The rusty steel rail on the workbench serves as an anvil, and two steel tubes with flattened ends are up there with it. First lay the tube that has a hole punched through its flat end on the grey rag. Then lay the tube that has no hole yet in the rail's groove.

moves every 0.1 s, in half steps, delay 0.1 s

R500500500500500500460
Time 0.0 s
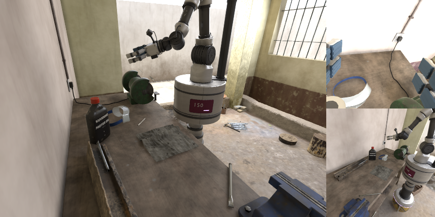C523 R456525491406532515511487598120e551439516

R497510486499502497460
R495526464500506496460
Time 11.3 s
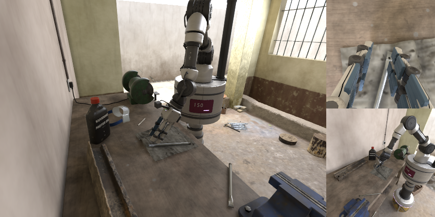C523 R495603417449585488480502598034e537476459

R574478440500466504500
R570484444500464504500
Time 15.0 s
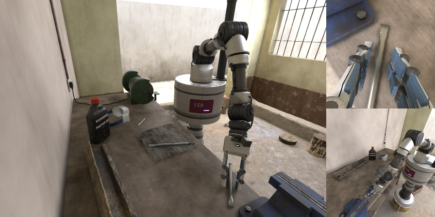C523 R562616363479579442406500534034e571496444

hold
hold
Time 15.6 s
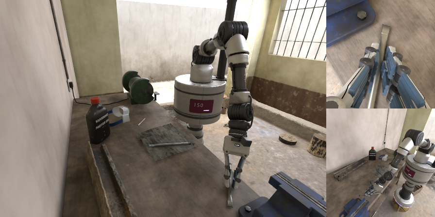C523 R562616363480579442406500533012e571496445

hold
hold
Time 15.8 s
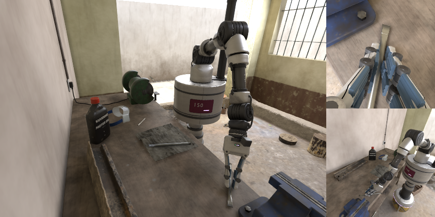C523 R562616363480579442406500533012e571496445

hold
R500494500
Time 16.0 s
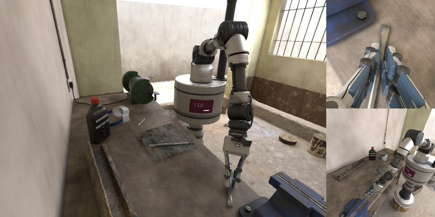C523 R562616363480579442406500533012e571496445

R500484500
R494468500
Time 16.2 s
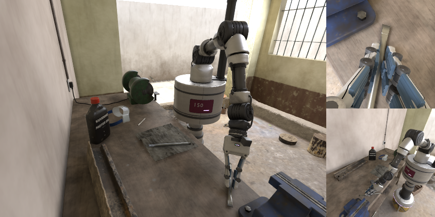C523 R562615363480579442406500533011e571495445

R482454501502500501500
R457446504504498500500
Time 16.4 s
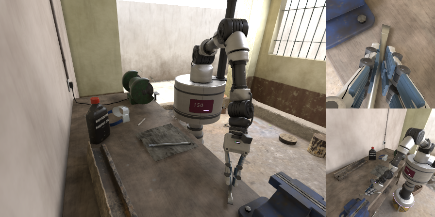C523 R561612363479579442406500533011e570494445

R432446507508496501500
R410454509509492504500
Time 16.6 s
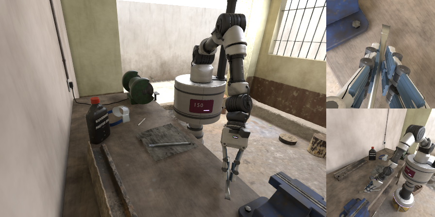C523 R554605364480580444405499532011e565487448

R401462509509486506500
R394470511508480507500
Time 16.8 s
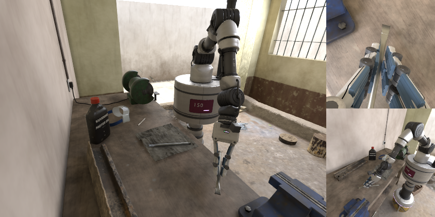C523 R545601365481582446404496528011e559483450

R393474513508474507500
R393478513506470507500
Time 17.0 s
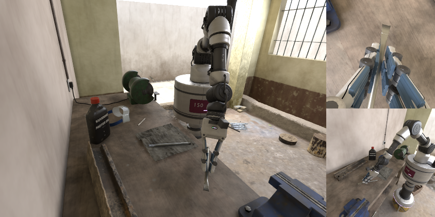C523 R534598366484583446402493519011e552481452

R400482511505468509500
R402486512501468509500
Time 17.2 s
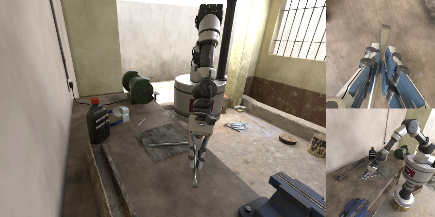C523 R524596367488583446401490508011e544480454

R400488511499468508500
R395488513494468509500
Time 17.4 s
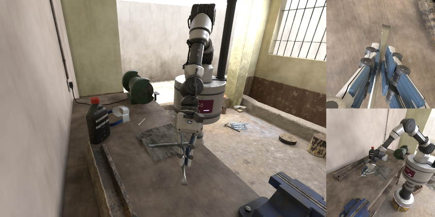C523 R517595368490583445401488499011e541480455

R393490514492466510500
R391490512491466511500
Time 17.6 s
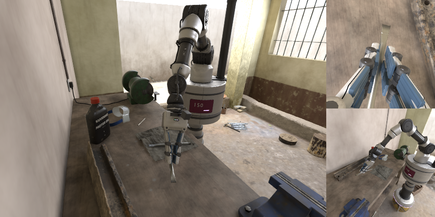C523 R506594370495582443402485489011e533481457

R391494514491466511500
R393496514491468511500
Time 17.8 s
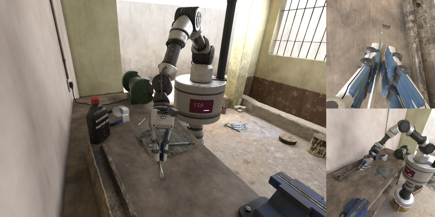C523 R493593371500579439405480475011e522484460

R391498514490470513500
R393498513490472513500
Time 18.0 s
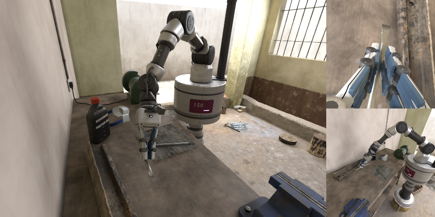C523 R482593373503577437410475465011e515488463

R393500513491476511500
R395502513493482508500
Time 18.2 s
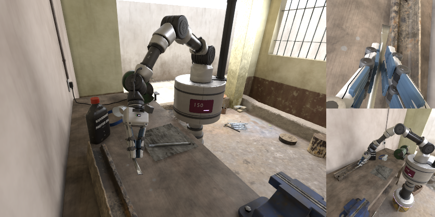C523 R474593374505576435413472460011e512490464

R401506514495488507500
R414508510496492505500
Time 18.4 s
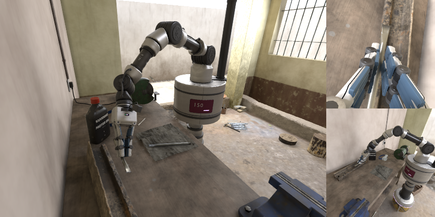C523 R463593375508575434416469455011e506496466

R431512506
R448512505500498500500
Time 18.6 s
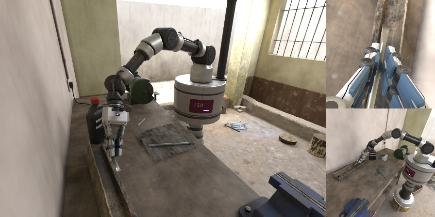C523 R455594376508574433418467453011e501502468

R471508503
hold
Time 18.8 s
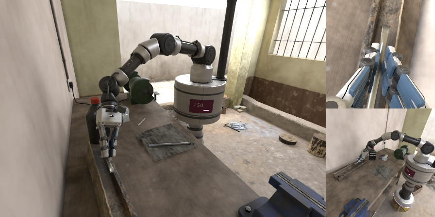C523 R450596377509574434418468452011e498510469

hold
hold
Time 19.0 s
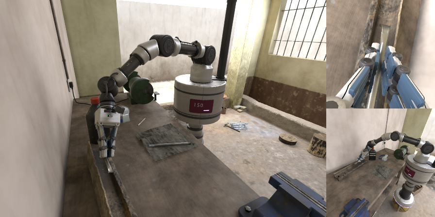C523 R450596377509574434418467453011e498510469

hold
R497522497
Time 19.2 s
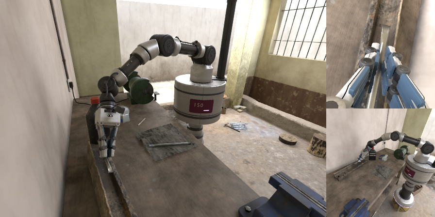C523 R450596377509574434418467453011e498510469

R491542494
R490556494
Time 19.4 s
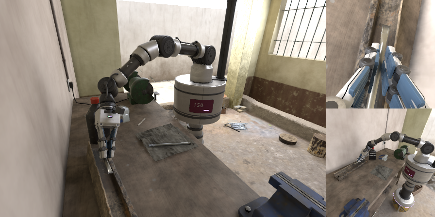C523 R450598377509575434418468452011e498511469

R488546493
R493534495
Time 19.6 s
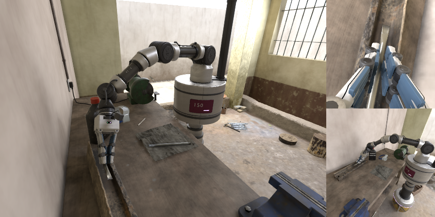C523 R448605376509574434418468452011e497520468

R495524496
hold
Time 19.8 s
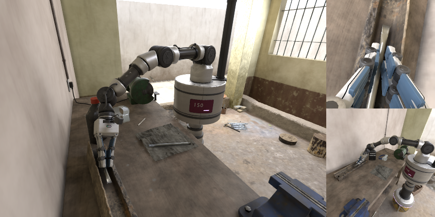C523 R448607375509574434418467453011e496524468

hold
R500500500
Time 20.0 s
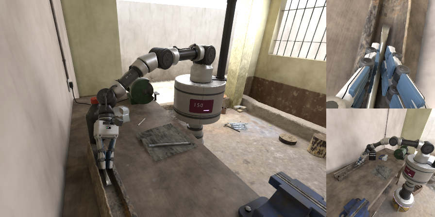C523 R447608375509574434418467453011e496524468

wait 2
R500500500500500500510
R500500500500500500508
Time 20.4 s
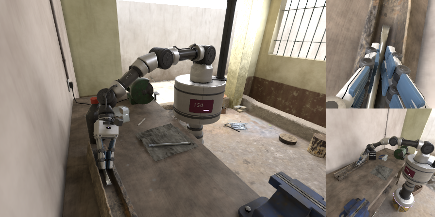C523 R447608375509574434418467453012e496524468

hold
hold
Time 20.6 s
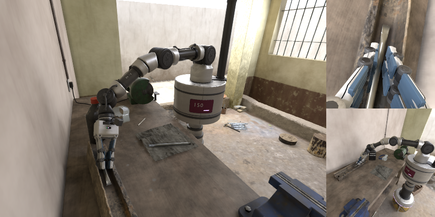C523 R447607375509574434418467453020e496524468

R502496501
R503486503
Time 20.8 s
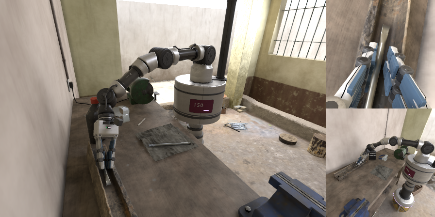C523 R447608375509574434418467453019e496524468

R507468505
R510450506
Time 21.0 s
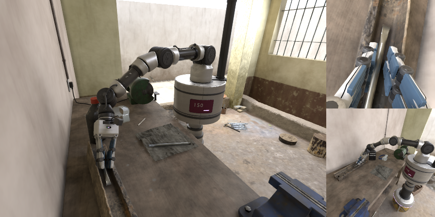C523 R448607375509574434418467453019e497523468

R512440507
R514442508
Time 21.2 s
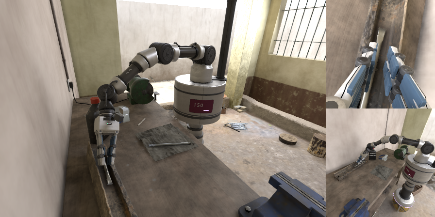C523 R449600376509574434418467453020e497513468

R510458506
R506478502
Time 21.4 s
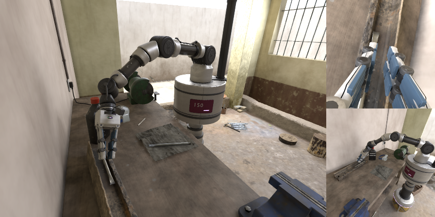C523 R450596377508574434418467453020e498510469

hold
hold
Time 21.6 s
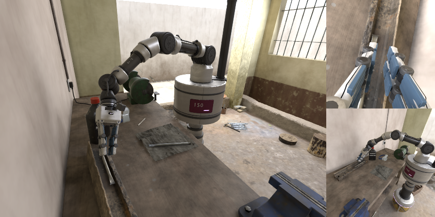C523 R451593377509574434418467453020e498507469

R500500500
R503498503500500500540
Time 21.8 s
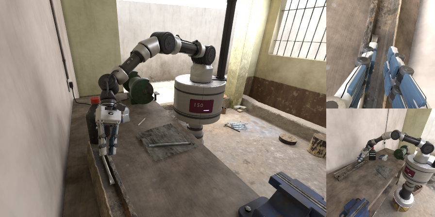C523 R451593377509574434418467453020e498507469

R512484518503500497540
R523468533507500494540
